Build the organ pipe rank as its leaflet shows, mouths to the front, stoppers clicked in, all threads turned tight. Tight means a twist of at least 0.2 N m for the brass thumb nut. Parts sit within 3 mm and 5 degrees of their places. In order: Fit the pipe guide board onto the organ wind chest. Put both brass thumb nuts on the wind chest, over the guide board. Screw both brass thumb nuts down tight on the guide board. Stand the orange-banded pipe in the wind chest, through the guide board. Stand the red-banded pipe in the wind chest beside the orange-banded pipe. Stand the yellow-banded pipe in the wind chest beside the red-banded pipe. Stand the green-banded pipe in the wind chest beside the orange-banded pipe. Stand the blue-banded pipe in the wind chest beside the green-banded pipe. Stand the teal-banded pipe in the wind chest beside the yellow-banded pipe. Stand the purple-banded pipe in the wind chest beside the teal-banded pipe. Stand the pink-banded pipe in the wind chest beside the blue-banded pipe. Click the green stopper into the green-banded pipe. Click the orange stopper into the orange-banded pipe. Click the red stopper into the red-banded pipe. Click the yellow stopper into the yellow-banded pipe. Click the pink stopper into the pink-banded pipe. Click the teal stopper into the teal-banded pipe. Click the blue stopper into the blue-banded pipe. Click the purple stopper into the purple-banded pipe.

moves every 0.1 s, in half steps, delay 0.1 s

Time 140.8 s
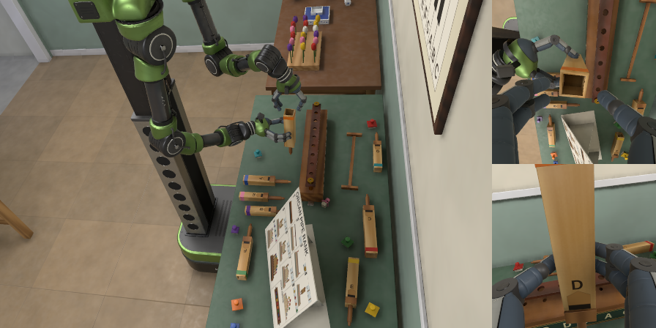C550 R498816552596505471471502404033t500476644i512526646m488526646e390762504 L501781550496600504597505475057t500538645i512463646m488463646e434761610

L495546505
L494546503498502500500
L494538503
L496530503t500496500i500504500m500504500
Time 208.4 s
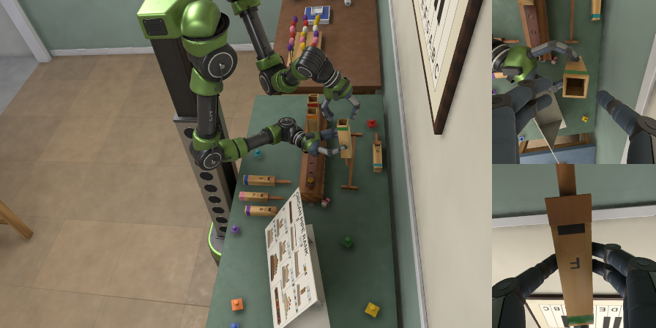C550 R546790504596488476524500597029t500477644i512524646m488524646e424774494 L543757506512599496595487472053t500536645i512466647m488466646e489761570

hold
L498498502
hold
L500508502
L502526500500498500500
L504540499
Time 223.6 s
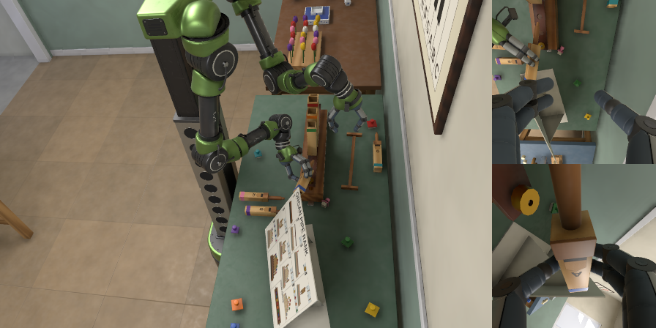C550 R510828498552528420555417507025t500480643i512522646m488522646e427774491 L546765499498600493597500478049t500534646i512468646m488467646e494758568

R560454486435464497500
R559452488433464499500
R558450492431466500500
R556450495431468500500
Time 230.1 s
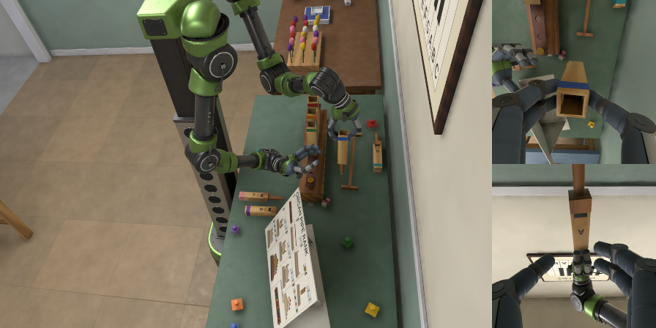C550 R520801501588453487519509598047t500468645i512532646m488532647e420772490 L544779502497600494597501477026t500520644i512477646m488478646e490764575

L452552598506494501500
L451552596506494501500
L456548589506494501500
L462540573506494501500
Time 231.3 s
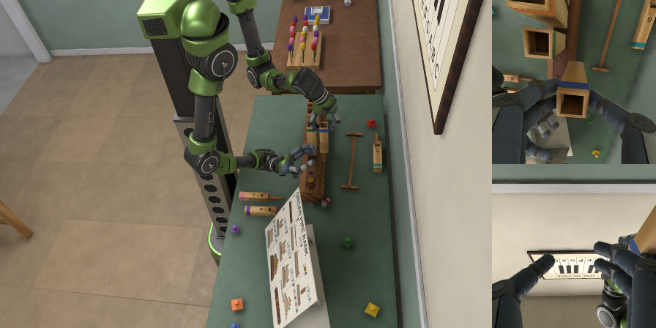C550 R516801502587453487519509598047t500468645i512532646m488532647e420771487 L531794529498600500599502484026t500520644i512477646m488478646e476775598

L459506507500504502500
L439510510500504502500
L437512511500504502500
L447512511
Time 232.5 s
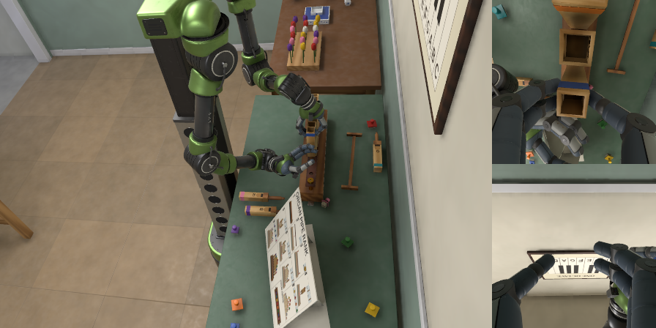C550 R516801502587453487519509598047t500468645i512532646m488532647e420771487 L519800531496600501598504482026t500520644i512478646m488478646e470777605

hold
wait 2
L500502502
L500504502
L500508502
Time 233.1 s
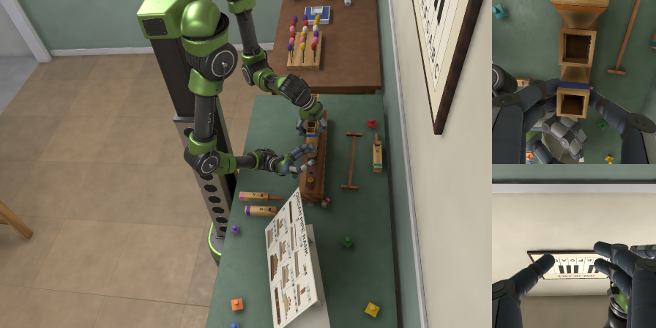C550 R516801502587453487519509598047t500468645i512532646m488532647e420771487 L519801531496600501598504482026t500520644i512478646m488478646e470777606

L500510502
L498514502
L498520502
L498526502
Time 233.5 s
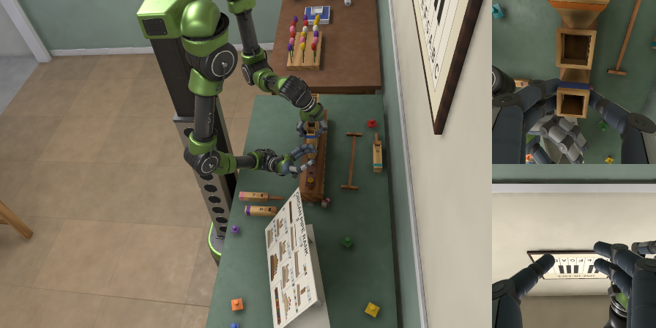C550 R516801502587453487519509598047t500468645i512532646m488532647e420771487 L519803531496600501598504482026t500520644i512478646m488478646e470777606

L498530502
L498532502
L498530502
L498526502
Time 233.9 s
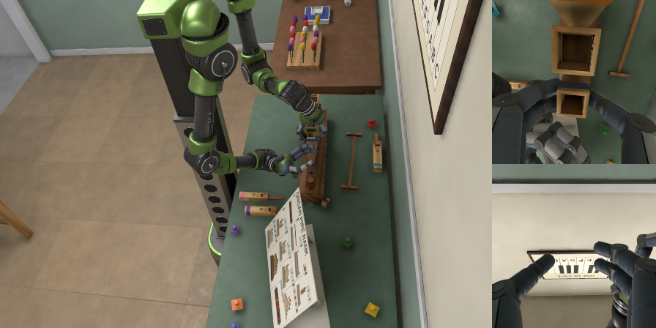C550 R516801502587453487519509598047t500468645i512532646m488532647e420771487 L519808531496600501598504482026t500520644i512478646m488478646e469777608

L498522502
L498518502
hold
hold
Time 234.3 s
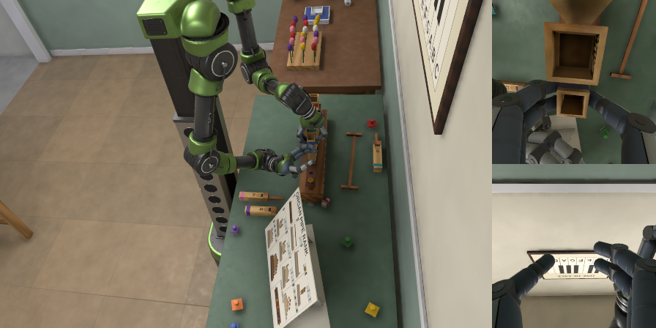C550 R516801502587453487519509598047t500468645i512532646m488532647e420771487 L519812531496600501598504482026t500520644i512478646m488478646e468777609

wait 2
L498500500
Lt500480492i500519493m500520493
Lt500493498i500507498m500507498
Lt500501500i500499500m500499500
Lt500502500i500498500m500498500
Lt500503500i500497500m500497500
Lt500503500i500496500m500496500
L500500502t500508500i500494500m500494500
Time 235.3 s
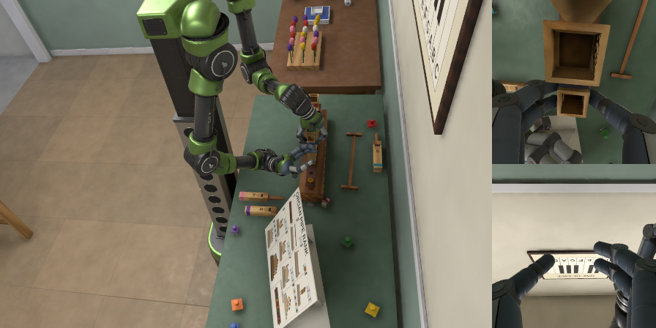C550 R516801502587453487519509598047t500468645i512532646m488532647e420771487 L519812531496600501598504482031t500524644i512475646m488476646e468777609

Lt500507501
hold
hold
L498498502
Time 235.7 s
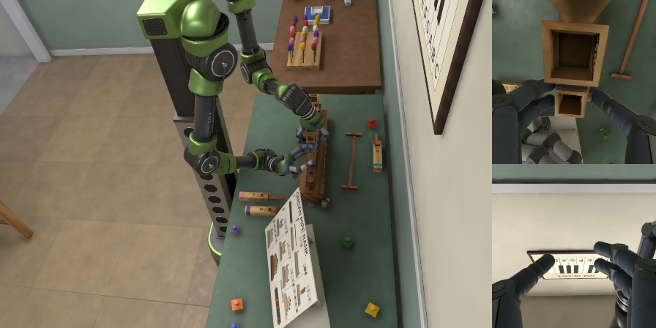C550 R516801502587453487519509598047t500468645i512532646m488532647e420771487 L519812531496600501598504482044t500531645i512470646m488470646e468777609

L498492502t500501500
L498484502
L498472500
R500496500 L500462500
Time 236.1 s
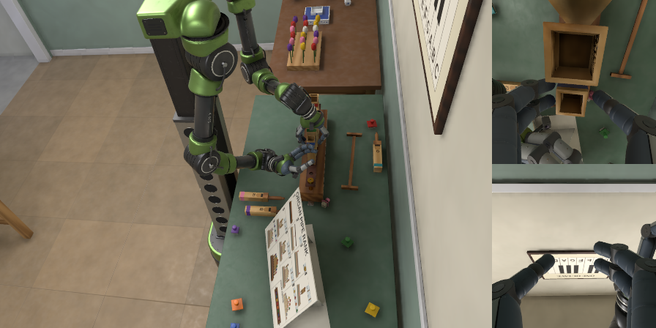C550 R516801502587453487519509598047t500468645i512532646m488532647e420771487 L519812531496600501598504482045t500532645i512469646m488470646e468777609

R506478499 L500450500
R514454498 L503438504498498500500
R524424498 L504416522493488505500t500495499i500503500m500503500
R532402497 L511400543486476511500t500498500i500501500m500501500
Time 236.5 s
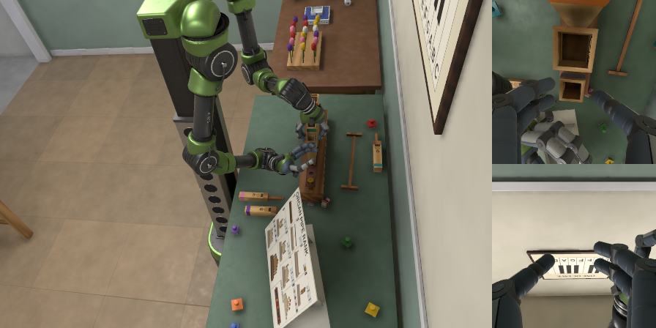C550 R518797501587453487519509598047t500468645i512532646m488532647e417770487 L520802531496600500598504482045t500532645i512469646m488470646e470777606

R540380495 L536406567488466510500t500494499i500505500m500505500
R542368495 L564428580493462507500t500501501i500500501m500499501
R542368495 L586454591501462504500i500499500
R540378495 L597474595504464501500i500498500m500498500
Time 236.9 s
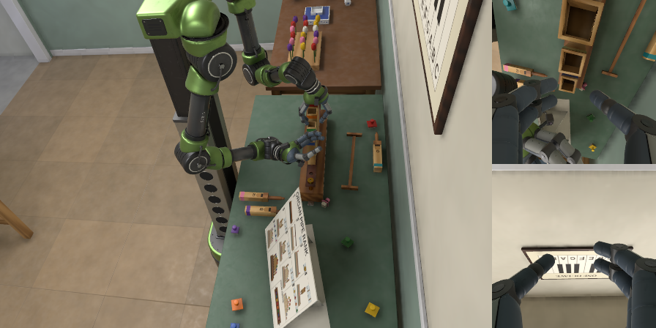C550 R524780500587453487519509598047t500467645i512532646m488532647e411768488 L525789539492599493600508498038t500528645i512472646m488473646e472776606

R534398496 L600488599506464499500
R526418498 L599500603508464499500
R514450498 L593510606508462499500
R504474499 L590516609508462499500
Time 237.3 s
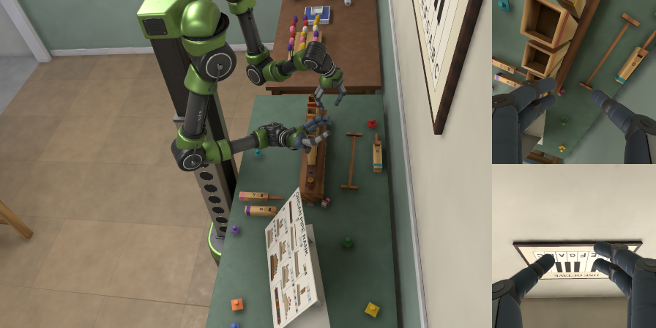C550 R531760499587453487519509598047t500467645i512532646m488532647e408768491 L543786557492599493597509521043t500530646i512470646m488471646e477776606

L588520611508464497500
L588520611506466497500
R498500502 L586520613505466495500
L586520613505466495500
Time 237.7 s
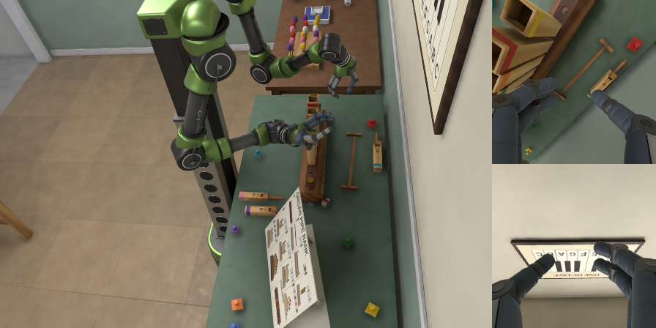C550 R531759499587453487519509598047t500467645i512532646m488532647e408768491 L556789573494600495592508539043t500530646i512470646m488471646e480776607

L584520613505466495500
L584520611503466495500
L577518605503468495500
L569516596503470495500
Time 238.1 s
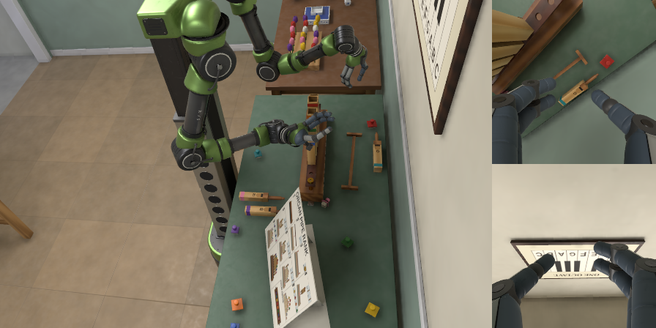C550 R531759499587453487519509598047t500467645i512532646m488532647e408768491 L571792592497600496582505557043t500530646i512470646m488471646e486775609

L556514580503476495500
L543510564503482495500
L527506540501488496500
hold
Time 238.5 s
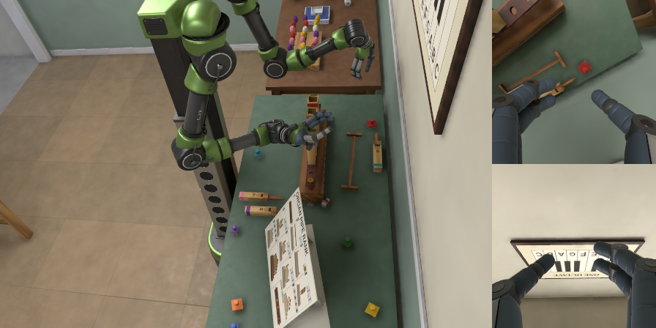C550 R531759499587453487519509598047t500467645i512532646m488532647e408768491 L582794606499600496573503569043t500530646i512470646m488471646e492773611

hold
hold
hold
hold
hold
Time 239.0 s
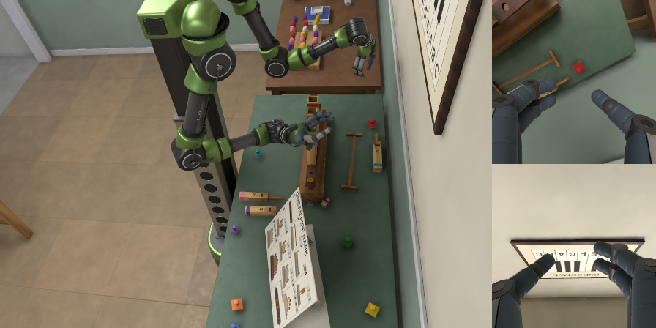C550 R531759499587453487519509598047t500467645i512532646m488532647e408768491 L584795609500600497571502571043t500530646i512470646m488471646e493773611

R498500500
L498500498
R498500498
hold
L498498500
hold
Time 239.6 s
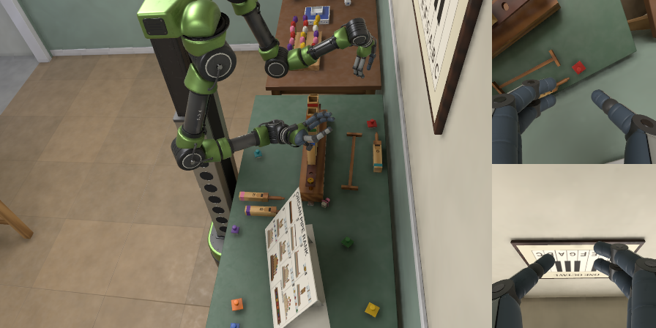C550 R531759499587453487519509598047t500467645i512532646m488532647e408768491 L584795608500600497571502570043t500530646i512470646m488471646e493773611

hold
B500497500
B500489500
B500476500
B500463501
B500452501
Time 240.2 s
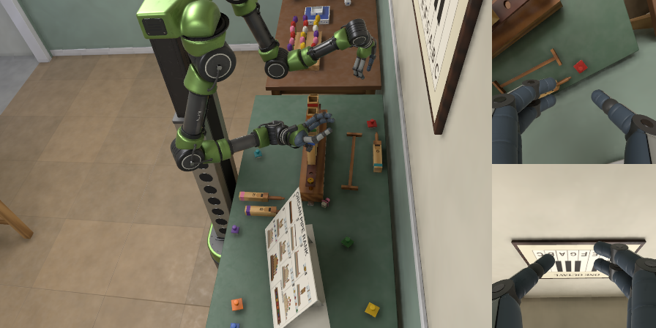C550 R531759496587453488519510598047t500467645i512532646m488532647e407768487 L583795606500600496571503570043t500530646i512470646m488471646e492773607

B499444501
B499439500
B499436501
B500437501
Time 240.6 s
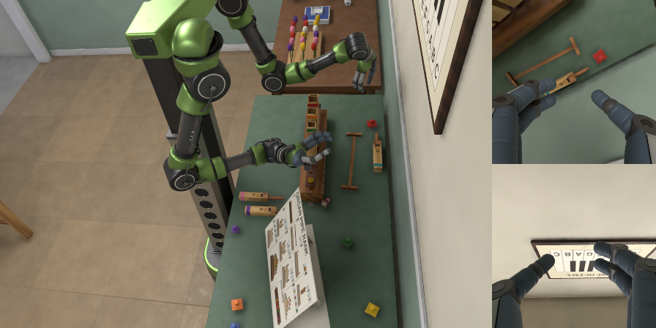C550 R526759469587453487519509598047t500467645i512532646m488532647e402768459 L578795579501600497571502571043t500530646i512470646m488471646e487773579

B500441501
B500447500
B499455500
B500466500
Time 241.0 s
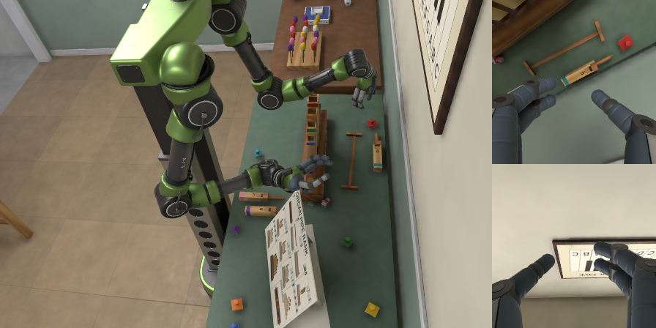C550 R523759448587453488519509598047t500467645i512532646m488532647e399768441 L575795558500600497571502571043t500530646i512470646m488471646e484773561

B500479500
hold
hold
hold
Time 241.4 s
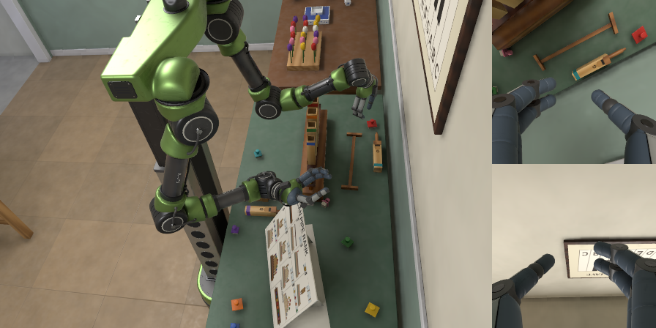C550 R521759438587453488518509598047t500467645i512532646m488532647e398768431 L573795548501600497571502571043t500530646i512470646m488471646e482773551

hold
hold
hold
hold
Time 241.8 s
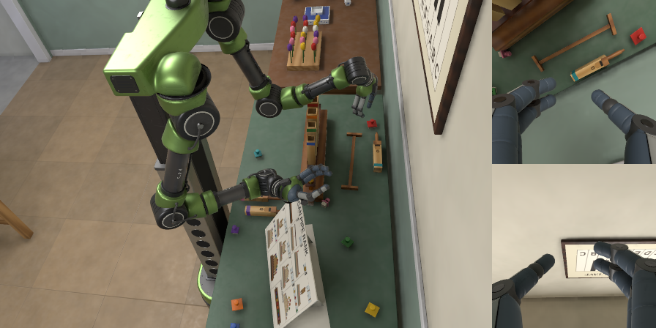C550 R521759440587453488519509598047t500467645i512532646m488532647e398768431 L573795549500600496571502571043t500530646i512470646m488471646e482773552

hold
hold
L499502504500502500500
L503516504504508501500
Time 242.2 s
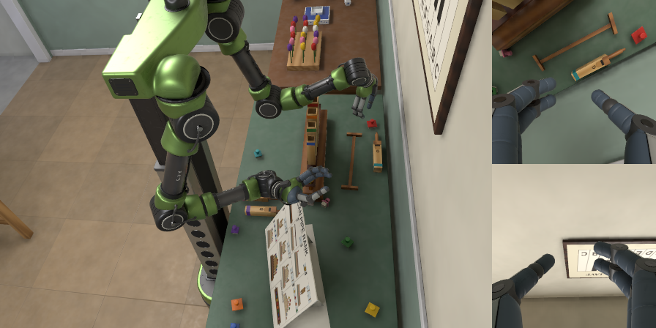C550 R521759439587453488519509598047t500467645i512532646m488532647e398768431 L573795549500600497571502571043t500530646i512470646m488471646e482773551

L509534503511518502500
L517558503517528503500
L523578504521536505500
L530598507523542506500
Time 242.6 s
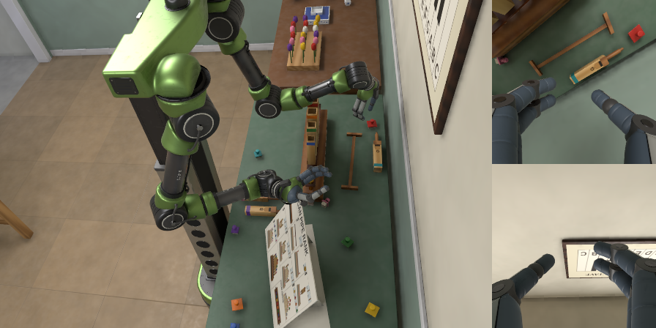C550 R521759439587453488519509598047t500467645i512532646m488532647e398768431 L574800549499600501576500565043t500530646i512470646m488471646e482773551

L534614509526546508500
L536624510528548508500
L536628510527550506500
L538628510527550506500
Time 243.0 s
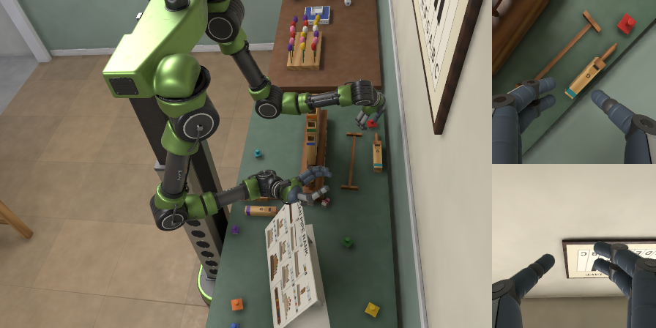C550 R521759439587453488519509598047t500467645i512532646m488532647e398768431 L580818551496599517590496543043t500530646i512470646m488471646e482773551

L538628508525550506500
L536626508525550506500
L534622509525550506500
L530608509525546504500
